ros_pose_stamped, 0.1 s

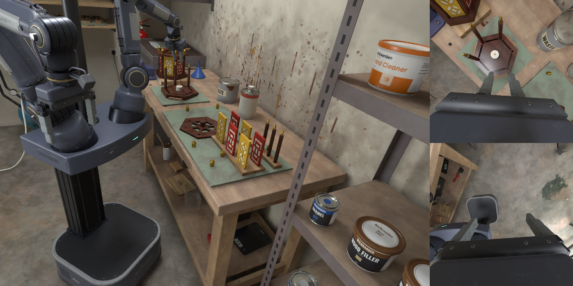R 329 -331 1187, 0 0 -100, 0 -100 0, 110. L 25 603 1131, -2 35 -94, 100 6 0, 34. Base. Camera 897 -730 1546, -35 79 -51, 89 45 10
right_pose: {position: {x: 0.3292, y: -0.3305, z: 1.1872}, orientation: {x: 1.000, y: -0.001, z: 0.000, w: 0.000}}
right_gripper: {position: 0.1100}
left_pose: {position: {x: 0.0253, y: 0.6025, z: 1.1307}, orientation: {x: -0.674, y: -0.716, z: -0.121, w: 0.131}}
left_gripper: {position: 0.0336}
base: {forward: 0.0000, left: 0.0000, turn_left: 0.000}

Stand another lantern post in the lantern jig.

right_pose: {position: {x: 0.3294, y: -0.3305, z: 1.1872}, orientation: {x: 1.000, y: -0.001, z: 0.000, w: 0.000}}
left_pose: {position: {x: 0.0785, y: 0.5794, z: 1.1298}, orientation: {x: -0.714, y: -0.678, z: -0.130, w: 0.121}}
